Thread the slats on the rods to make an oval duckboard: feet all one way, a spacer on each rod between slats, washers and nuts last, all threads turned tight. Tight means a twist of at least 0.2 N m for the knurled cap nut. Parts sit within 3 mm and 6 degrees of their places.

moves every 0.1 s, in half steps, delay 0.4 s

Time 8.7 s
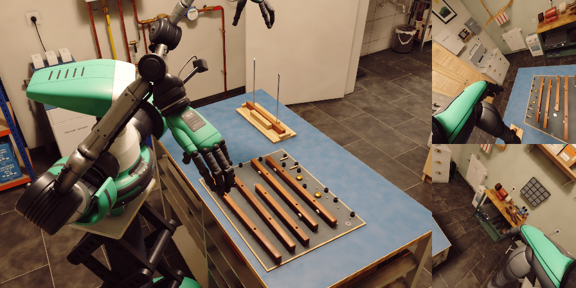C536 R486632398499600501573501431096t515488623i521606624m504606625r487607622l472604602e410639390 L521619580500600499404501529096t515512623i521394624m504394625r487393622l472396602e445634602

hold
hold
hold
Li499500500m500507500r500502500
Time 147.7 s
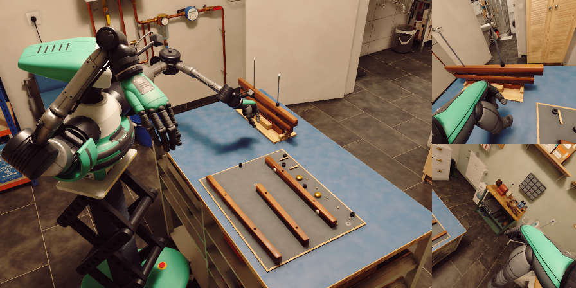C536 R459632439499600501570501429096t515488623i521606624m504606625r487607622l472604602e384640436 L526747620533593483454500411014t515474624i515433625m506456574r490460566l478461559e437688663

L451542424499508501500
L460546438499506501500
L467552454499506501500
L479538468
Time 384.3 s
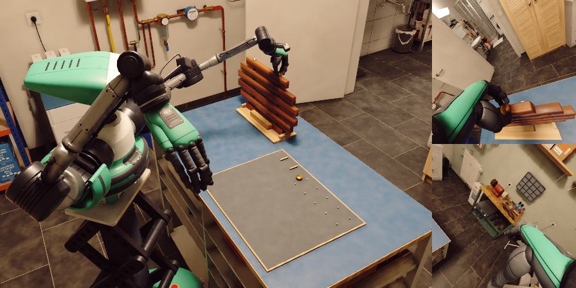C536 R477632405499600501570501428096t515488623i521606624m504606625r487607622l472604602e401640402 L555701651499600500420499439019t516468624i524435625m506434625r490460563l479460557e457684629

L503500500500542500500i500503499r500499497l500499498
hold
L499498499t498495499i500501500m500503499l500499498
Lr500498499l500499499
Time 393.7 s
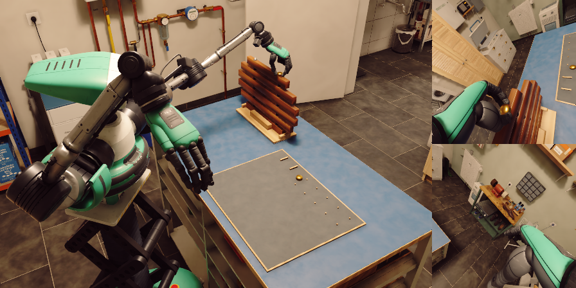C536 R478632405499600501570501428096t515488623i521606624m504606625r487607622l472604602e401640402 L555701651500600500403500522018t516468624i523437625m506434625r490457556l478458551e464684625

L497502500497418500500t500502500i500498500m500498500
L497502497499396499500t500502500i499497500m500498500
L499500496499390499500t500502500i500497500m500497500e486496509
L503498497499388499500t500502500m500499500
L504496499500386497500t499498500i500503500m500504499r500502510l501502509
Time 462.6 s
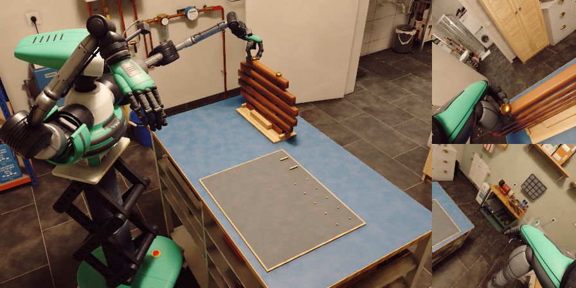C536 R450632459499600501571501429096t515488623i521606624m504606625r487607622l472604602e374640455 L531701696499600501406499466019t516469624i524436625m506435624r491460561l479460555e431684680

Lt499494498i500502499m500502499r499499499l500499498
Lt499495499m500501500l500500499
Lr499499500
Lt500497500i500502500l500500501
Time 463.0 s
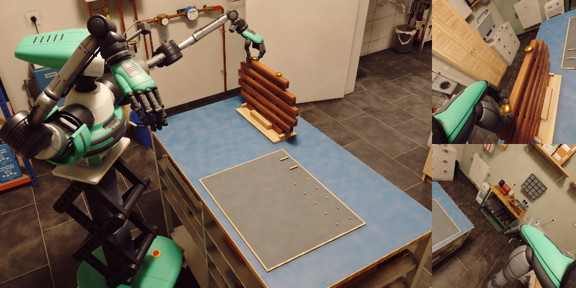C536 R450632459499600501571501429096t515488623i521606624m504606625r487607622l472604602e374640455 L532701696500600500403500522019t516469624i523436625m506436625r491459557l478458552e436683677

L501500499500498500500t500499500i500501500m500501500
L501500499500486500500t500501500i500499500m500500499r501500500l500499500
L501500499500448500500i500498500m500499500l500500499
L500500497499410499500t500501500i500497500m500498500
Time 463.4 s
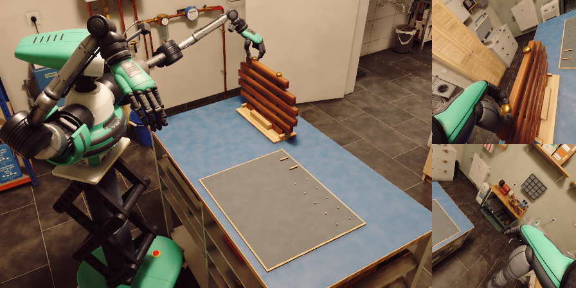C536 R450632459499600501571501429096t515488623i521606624m504606625r487607622l472604602e374640455 L531701696500600500402500522020t515470624i524436625m506435625r490458557l478458551e436683677

L497500497499392499500m500498500
L500500497499388499500
L503498497499388499500
L504498499500386497500t500497500i500503500m501502501r499502509l501503509e559498457
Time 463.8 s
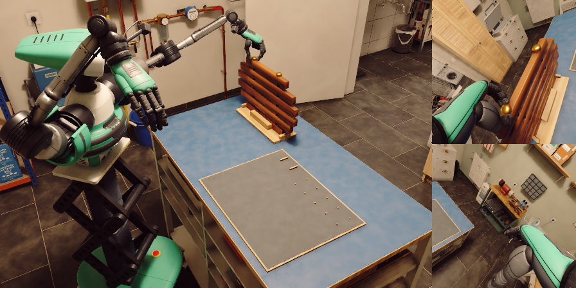C536 R450632459499600501571501429096t515488623i521606624m504606625r487607622l472604602e374640455 L532701696499600500401499488023t515472624i524434625m506434625r491458557l478458551e432684680

L504498501500386497500i500504500m501504501
L501494501500396500500i500504500m500501500
L499496499501438501500t501496499i500499500l500500502
L499498499501488501500t501492497i499501499m500502498r500499498l501499498
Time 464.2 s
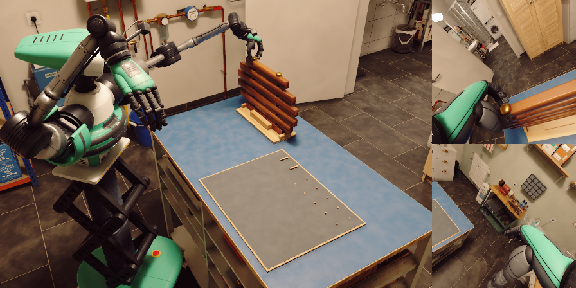C536 R450632459499600501571501429096t515488623i521606624m504606625r487607622l472604602e374640455 L532701695500600500439500420023t515471624i524433625m506433625r490459559l478459553e438685676

L497502500500548503500t501490497i499503499m500504498r500500497
L496502501500590503500t500495499i500502499m500503499l501500497
L496502501500610503500i500503499r500500497l500500498
L497502500499614501500t500494498m500503499r500500497l500500498
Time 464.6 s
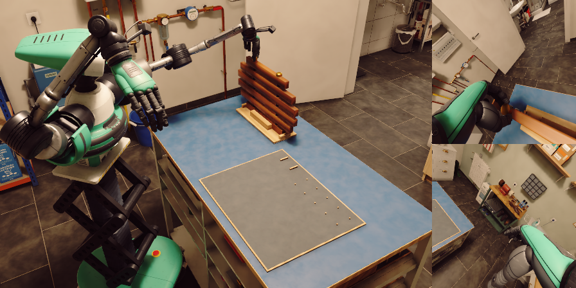C536 R450632458499600501571501429096t515488623i521606624m504606625r487607622l472604602e374640455 L532701695500600501481501402020t515469624i524435625m506434625r490460565l478461559e447684667

L497502500499614501500t499492498i499503499m500503499l500500498
L500500500500614500500r500499497l501499498
L501500501500612500500m500504499l501499498
L501500504500602500500t500495499i500503500m500503500r500500498l500500499e532492479
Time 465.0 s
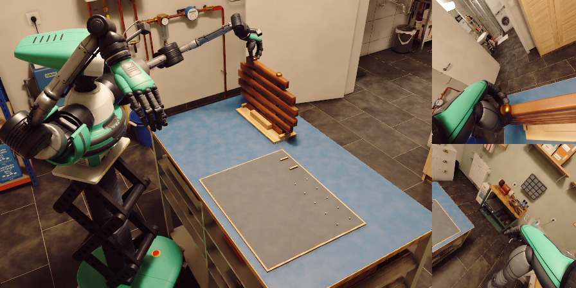C536 R449632459499600501571501429096t515488623i521606624m504606625r487607622l472604602e374640455 L531701695499600500422500438019t516469624i524435625m506434625r490460561l479460556e434685678

L501500501499564499500t500498500i500501500m500501500r500501501l500501500
L503500500499516499500t501500500i500499500m500499500l500501501
L501500499500458500500t500501500i500498500m500498500
L499502499500412500500i500498500l500500501
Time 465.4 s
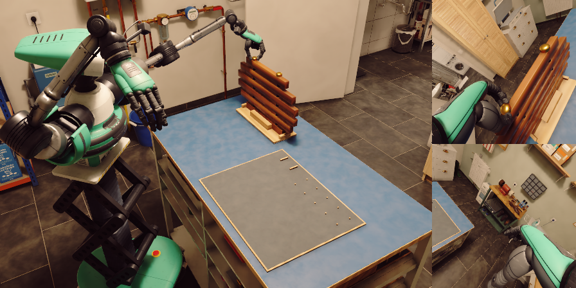C536 R450632459499600501571501429096t515488623i521606624m504606625r487607622l472604602e374640455 L531701696499600500401499511019t515469624i523435625m506434625r490459559l479459553e435684678

L497500497499392499500i500499500
L500500497500388497500m500501500
L503498500500386497500i500501500
L506498500500386497500t500498500i500498500m500502500r500500506l501501505e558498459
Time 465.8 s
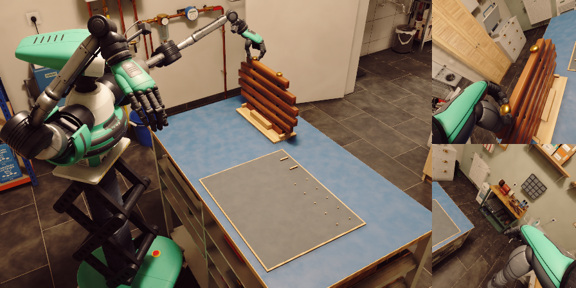C536 R450632459499600501571501429096t515488623i521606624m504606625r487607622l472604602e374640455 L532701696499600500400499490022t515471624i523434625m506433625r490460560l478460554e432684680

L503496500499386499500t500501500
L501494501500394500500t500496499i500500501r500500504
L499496499500432500500t501491498i500504500m500504499r500499498l500499498
L500498497501482501500t501490497m500504498r500500497l501500497
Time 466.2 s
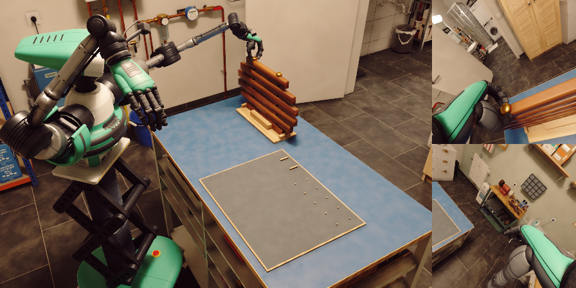C536 R450632459499600501571501429096t515488623i521606624m504606625r487607622l472604602e374640455 L532701696500600500438500422022t515470624i523433625m506433625r490460562l478461556e437685676

L497500500501542501500i500505499m500505498r500500497l501500497
L497502500500588503500t501495499i499503499m500504499r500500497l501499498
L496502499500610503500l500500498
L497502497500614503500t499495499i499504499r500500497l500500498
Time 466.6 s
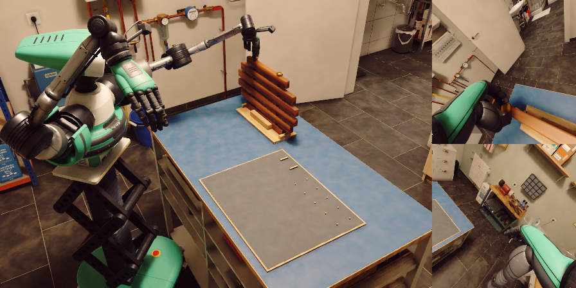C536 R450632458499600501571501429096t515488623i521606624m504606625r487607622l472604602e374640455 L532701695500600500482500402019t515468624i524433625m506434625r490460563l479461557e447683666

L500502497499614501500t500493498l500500498
L503502497499614501500t500492498m500503499r500499497l500499498
L504500499500612500500l500499498e500490500
L503498500500604500500
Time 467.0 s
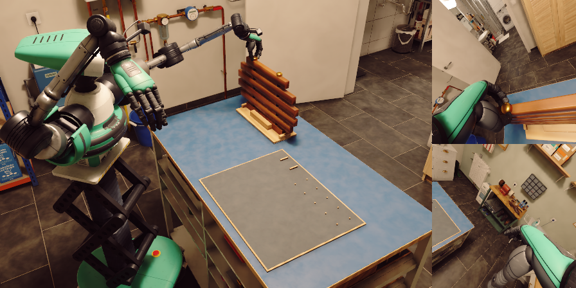C536 R449631459499600501571501429096t515488623i521606624m504606625r487607622l472604602e374640455 L531701696499600501423500436019t516468624i523434625m506436625r490460560l479461555e434685678

L503498500499570499500r500499498l500499499
L503500497499530499500
hold
Lt500491498r499499499l500499499
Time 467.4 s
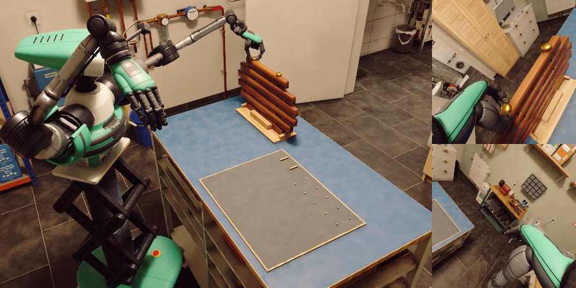C536 R450632459499600501571501429096t515488623i521606624m504606625r487607622l472604602e374640455 L531701696499600501400499509019t515468624i523434625m506436625r490459558l479460552e434683678

hold
Lt500493498i500502499m500502499
L501498496500498500500t500497499i500501500m500501500r501500500
L501498496500492500500t500501500i500499500m500499500l500501501
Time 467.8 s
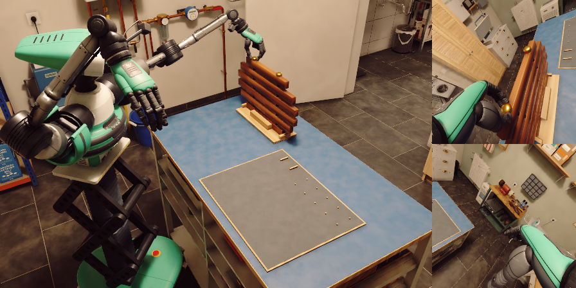C536 R450632459499600501571501429096t515488623i521606624m504606625r487607622l472604602e374640455 L531701696500600500403500523018t515469624i523434625m506436625r490458556l478458551e436683676

L501500496500456500500t500501500
L500502497500414500500t501501500i500497500m500498500
L499502496500392500500t501501500m500498500
L500500497500388497500i500499500m500498500
L503498500500386497500i500501500
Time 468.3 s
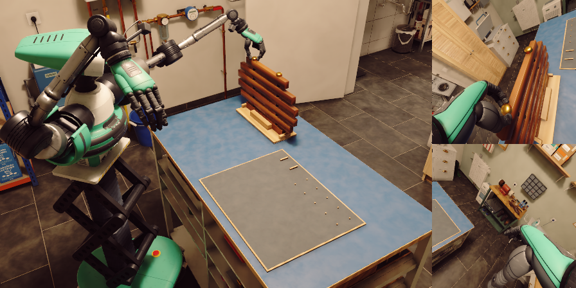C536 R450632459499600501571501429096t515488623i521606624m504606625r487607622l472604602e374640455 L532701696500600500401500511022t514471624i523434625m506435625r491458556l478459551e434684678

L501496501500386497500t500498500r499502510l501502508
L503496500500386500500t500497500i501504500
L501496501500390500500
L501496499501428501500t500501500i500504500
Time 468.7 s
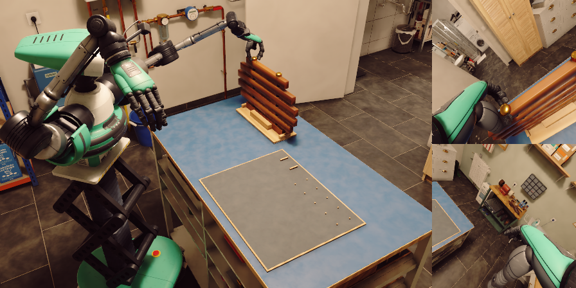C536 R450632459499600501571501429096t515488623i521606624m504606625r487607622l472604602e374640455 L532701695500600500422500437025t515472624i523432625m506432625r491458556l478459552e434685678

L499498499501478501500t500498499i499500500m500501500
L496500501501538501500t501493498i499501499m500503499r500500498l500500498e471504533
L494502503501584501500r500500497l501500497
L494502503503608503500t500496499
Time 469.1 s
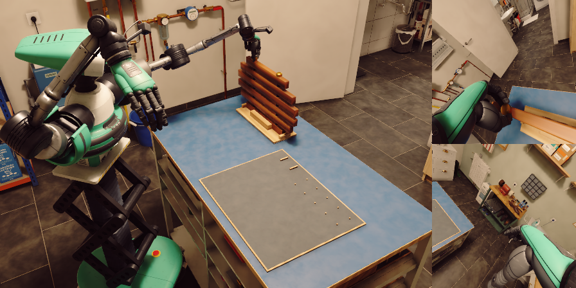C536 R450632459499600501571501429096t515488623i521606624m504606625r487607622l472604602e374640455 L532701695501600499481499402022t515471625i524435625m506432625r490460566l479461560e447684666

L497500500501614501500t499495499r500500497l501499497
L497500500499614501500t498494499i500502500r500500497
L499500501499614501500i500503500m500502500l500500498
L500498503500612500500t497493498i500504499m500503499r500499497l500500498
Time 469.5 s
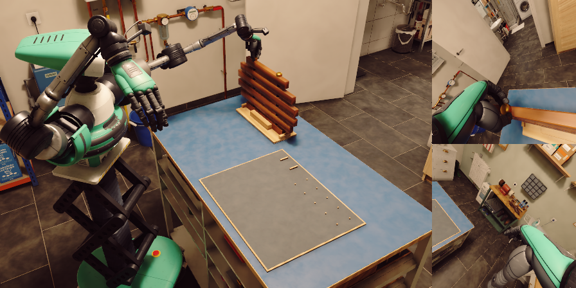C536 R450632459499600501571501429096t515488623i521606624m504606625r487607622l472604602e374640455 L532701695500600500439500421019t517468624i523435625m506434624r490460563l479461557e438685675

L500496506500606500500t497494498l500500498e528490480
L501498504500574497500r500499497l500499498
L501498499500534497500t495492497i500507498m501500500l500499498
L500498497500510500500t493492498m500501500r500499498
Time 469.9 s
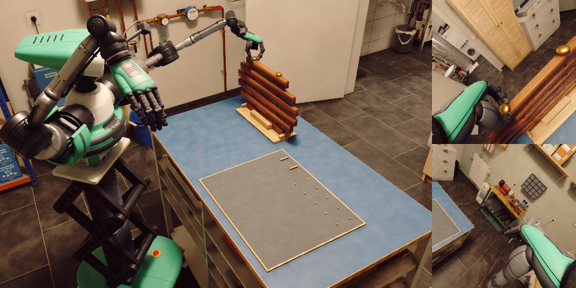C536 R450632459499600501571501429096t515488623i521606624m504606625r487607622l472604602e374640455 L531701695499600500401499489019t518468624i524434625m506434625r490460560l479460554e432685679

Lt497491498l500499499
hold
Lr500499499l500499499
Lt497492498i500506499
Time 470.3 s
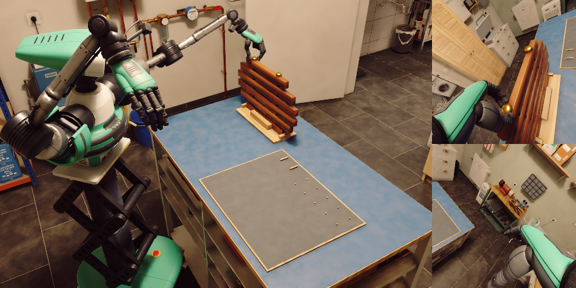C536 R450632459499600501571501429096t515488623i521606624m504606625r487607622l472604602e374640455 L532701696500600500402500522022t519470624i523431626m506436624r490459557l478459552e436683677

L499498496500498500500t499497499i500503500
L499498496499494499500t500501500i500499500m500499500r500501501l500501501
L499498496499488499500
L500500497500484500500t500502500i500497500m500498500
L500502500499456501500t500502500m500498500
L500502500497422500500i500499500
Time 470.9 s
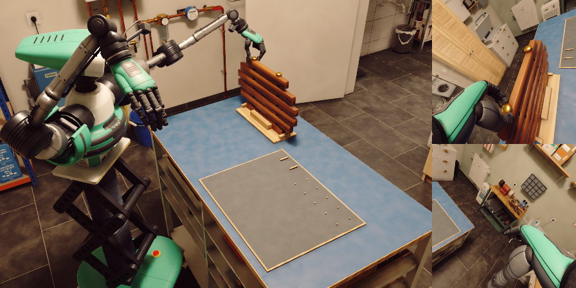C536 R450632459499600501571501429096t515488623i521606624m504606625r487607622l472604602e374640455 L532701696500600501402500521022t519470624i522431626m506436624r490457556l478458551e436684677

L499500499499402499500t499503500i501502500m500498501r500501502l501500501
L500498497500396497500t498503500r500500503
L501498499499394499500t498502500r500500503l500500502
L503498500500394500500t498501500m500499500r500500504l501503503
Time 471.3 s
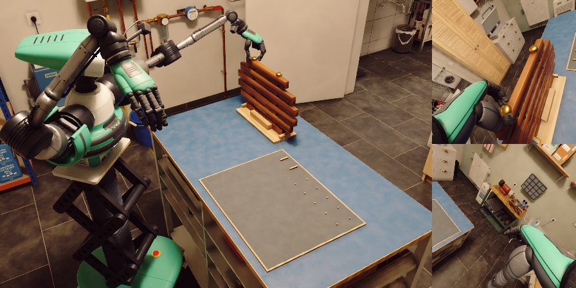C536 R450632459499600501571501429096t515488623i521606624m504606625r487607622l472604602e374640455 L532701695500600500400500497027t519473625i522428626m506434624r490459557l478459552e432684680

L503498500500396500500t498500500r500500504l501502505
L503496500500398500500m500499500e574486433
L501498499500424500500r500500502l500500503
L499496499501460501500r500500502
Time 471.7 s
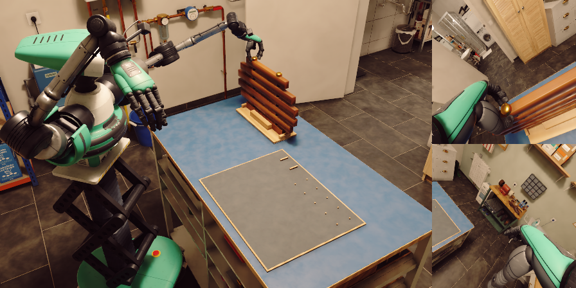C536 R450632459499600501571501429096t515488623i521606624m504606625r487607622l472604602e374640455 L531701696500600499428500430029t517475625i523430626m506432625r490459560l478459553e437685676

L497500500501486501500
Lr500500502l500500501
Lr500501501
hold
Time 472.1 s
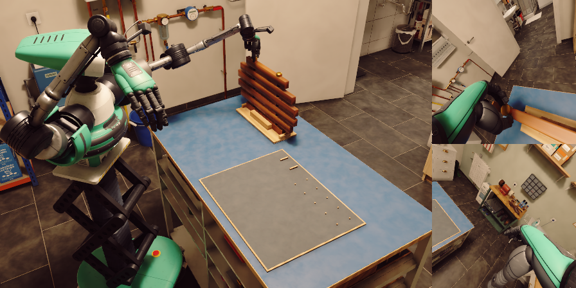C536 R450632459499600501571501429096t515488623i521606624m504606625r487607622l472604602e374640455 L532701695501600500481500402029t516475625i523430626m506431625r490459564l479461558e448683666

Lt499498500i500503500m500501501
L499498499500502500500t499495500i500506500m500507501
L499498499500504500500t500495500i500506500m500505500
L499500501500506500500t500495500i500506500m500506500
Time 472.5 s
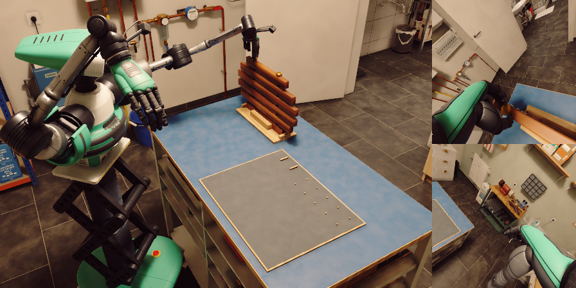C536 R450632459499600501571501429096t515488623i521606624m504606625r487607622l472604602e374640455 L532701696500600500484500401029t516475625i523430626m506431625r490460566l479461559e448683666

L500500500500506500500t500498500i500505500m500501499
L500500500500506500500t501490497i499506498m500507497r500500499l500499499
L500500500500506500500t502477492i499510496m500511495r500500497l501499498
L499500499500514500500t502477492i498510496m500512495l501499497
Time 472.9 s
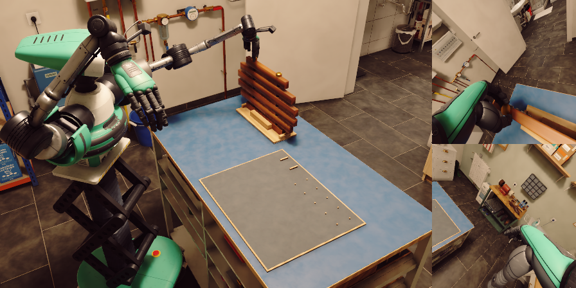C536 R450632459499600501571501429096t515488623i521606624m504606625r487607622l472604602e374640455 L532701695500600500482500402020t515471625i524436626m506436626r490460566l479461559e447683666

L499500499500526500500t501477492i498512496m499513495r500500497
L499500499500534500500t501474490i498514495m499514494r500500497l500500498
L499500499500536500500t501471488i498516494m499515493l500500498
L499500499500538500500t501468486i498517494m500516493r500500497l500500498
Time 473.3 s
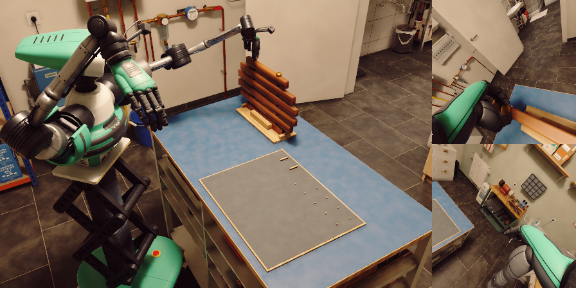C536 R450632459499600501571501429096t515488623i521606624m504606625r487607622l472604602e374640455 L532701695500600500476500403017t516469624i524438625m506437625r491460563l479460557e446684668

L500500500499538501500l500499498
L500500500499536501500r499500497l500499498
L499500499500536500500t500470487i497516494r499499498l500499498
L500500497500536500500t499472488i497515494m499515493r500499498l500499498
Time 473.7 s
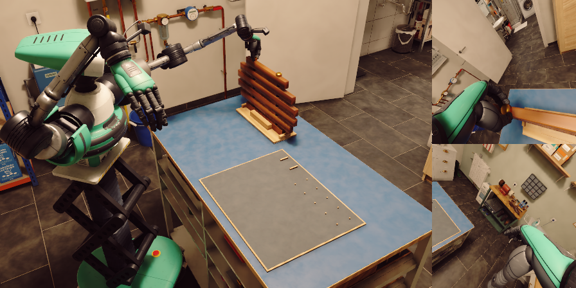C536 R450632459499600501571501429096t515488623i521606624m504606625r487607622l472604602e374640455 L532701695500600500453500412016t517468624i524438625m505438625r491460560l479460555e441685673

L501500499500536500500t499473489i497514495m499514494
L501500499500528500500t498474490r500499499l500499499
L500500500500520500500t498475490
L499500499500514500500i497513495m500513494r499499499
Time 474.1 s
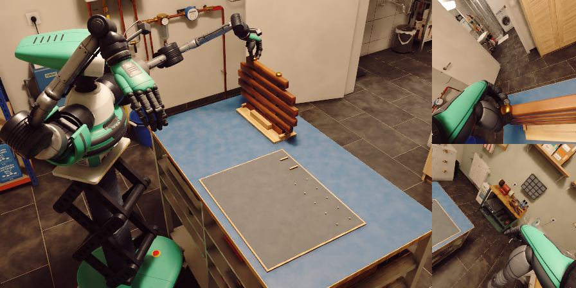C536 R450632459499600501571501429096t515488623i521606624m504606625r487607622l472604602e374640455 L531701696500600500432500427016t517469624i525438625m506437625r490459557l478459552e436685677

L499500499500512500500r500498499
L500500500500512500500
L500500500500514500500
L500502500500520500500t497474489i498515495m501514494
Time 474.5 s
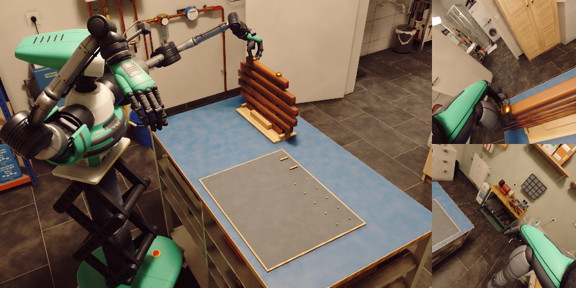C536 R450632459499600501571501429096t515488623i521606624m504606625r487607622l472604602e374640455 L532701696500600500421500439016t517469624i524438625m505438625r490458556l478458551e434685678

L500502500500530500500
L500502500500536500500
L500502500500536500500
L500502500499536501500
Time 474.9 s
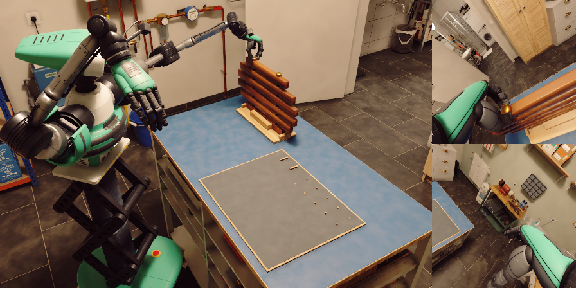C536 R450632459499600501571501429096t515488623i521606624m504606625r487607622l472604602e374640455 L532701696500600500415500447016t517469624i524438625m505438625r490457556l478458551e432685679

L500502500500536503500
L501502499501526501500t496473489i498513495m499513494
hold
hold
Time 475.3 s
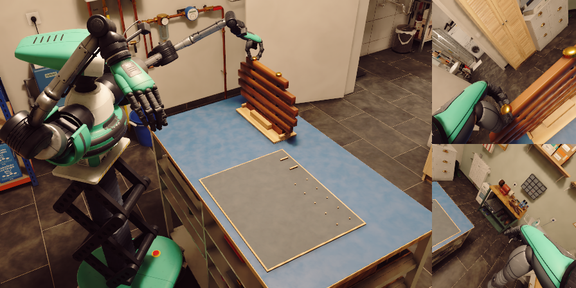C536 R450632459499600501571501429096t515488623i521606624m504606625r487607622l472604602e374640455 L532701696500600500405500470016t517469624i524438625m507438625r490457556l478458551e431685680

hold
L500500500500496500500t497477492i497511497m499511496
L500500500500492500500t498490497i499505498m500505498
L500502500500488500500t500501500i501500500m501500500
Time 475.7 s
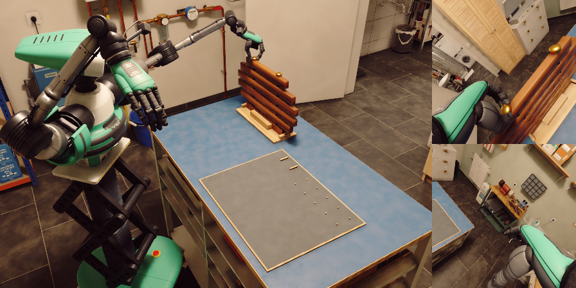C536 R450632459499600501571501429096t515488623i521606624m504606625r487607622l472604602e374640455 L532701696500600500402500481016t517469624i525439625m506438625r490457556l478458551e431685680

L499502499500480500500i501499500m501499500
L499502499499450501500t500501500i500498500m500498500
L501502499497420500500t500501500i500497500m500498500e517498489
L503500500499404499500t500504500i500495500m500496500
L503498500500400497500t499505500i499495500m500495499r500501502l500500503
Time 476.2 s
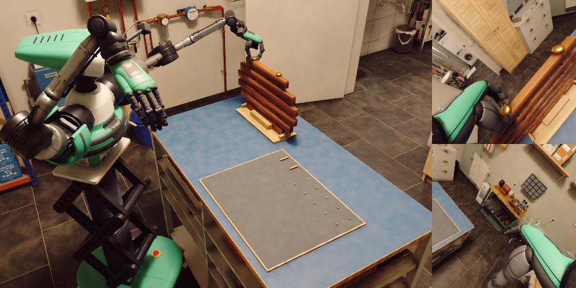C536 R450632459499600501571501429096t515488623i521606624m504606625r487607622l472604602e374640455 L532701696500600501403500474019t517471624i525438625m507437625r490457556l478458551e431685680

L501498499501398499500t499503500r500502506l501502505
L500496500501402499500m500499500r500502504l501503506
L500496500500432500500t499500500r500502506
L500496500501466501500r500501505l500500502
